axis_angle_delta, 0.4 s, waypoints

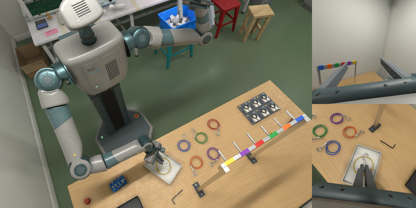R 559 44 100, 33 19 -92, 50 -86 0, 7. L 319 396 824, 79 -61 -7, -58 -78 22, 128. Camera 803 -152 1374, -41 28 -87, 58 81 -1

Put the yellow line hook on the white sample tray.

right position: 1.1 1.9 -7.0; rotation: -0.51 0.86 -0.03 2.3; gripper: 0.0
left position: 0.0 0.0 0.0; rotation: 0.73 -0.66 0.14 0.1
